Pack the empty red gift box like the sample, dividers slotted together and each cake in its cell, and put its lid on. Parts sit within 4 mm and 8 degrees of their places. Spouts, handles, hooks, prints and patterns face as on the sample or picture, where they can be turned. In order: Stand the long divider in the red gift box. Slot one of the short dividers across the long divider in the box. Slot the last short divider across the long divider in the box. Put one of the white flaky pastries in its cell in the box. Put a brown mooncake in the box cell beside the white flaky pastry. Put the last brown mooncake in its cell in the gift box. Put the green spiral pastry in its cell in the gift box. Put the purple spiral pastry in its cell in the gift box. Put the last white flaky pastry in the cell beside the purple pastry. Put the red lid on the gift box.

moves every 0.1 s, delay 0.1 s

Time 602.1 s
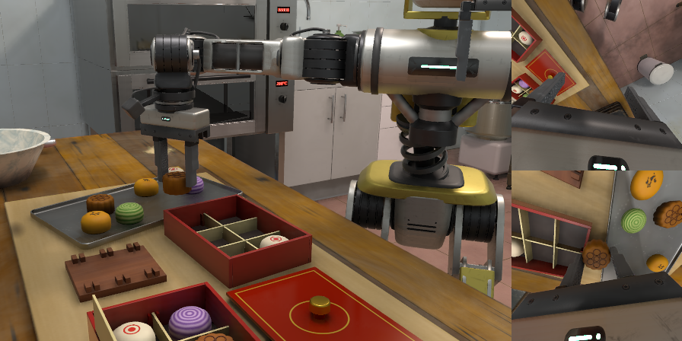C517 R465572465500600501411500546048e462523537 L578520412500600500596500472110e648483423

R529500455500492500500e494491451 Le501500500
R529500455499492500500
R529499455499492500500
R530501457500492499500
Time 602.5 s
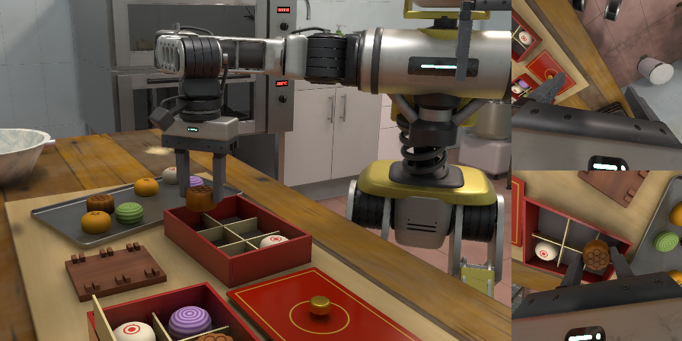C517 R479572444500600500406500533048e459520516 L578520412500600499596500472110e648483423

R529502458500492500500
R526504462499493500500
R518507472499494500500
R511509483499496500500
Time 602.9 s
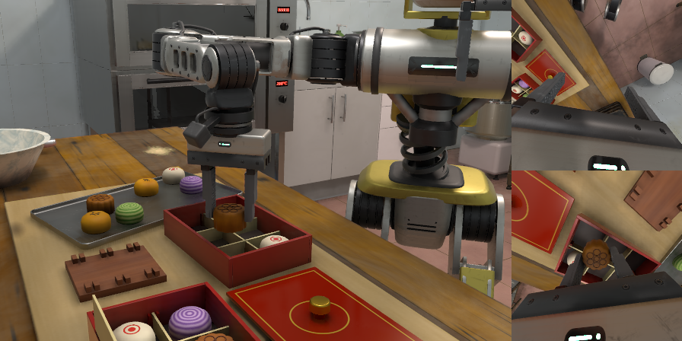C517 R491573427500600500403500523048e462518495 L579520412500600500596500472110e648483422

R504506493
hold
hold
R500500500
